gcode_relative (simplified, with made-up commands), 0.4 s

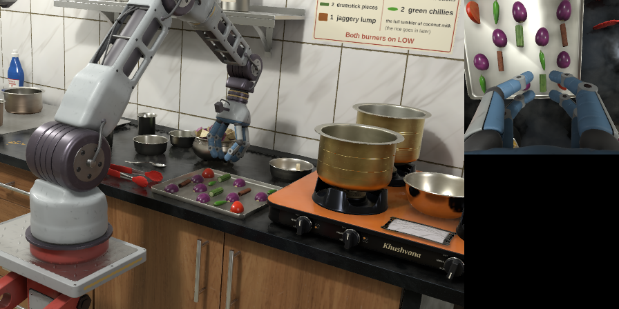R 827 -47 81, -29 0 -96, 3 100 0, 24, tips 18 -20 147, 18 20 146, -18 20 146, -18 -20 146. Camera -476 -845 509, 83 49 -27, 53 -85 6

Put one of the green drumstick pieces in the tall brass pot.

G91 G1 X-0.3 Y1.4 Z-11.2 A0.0 B0.0 C0.0 S24.3
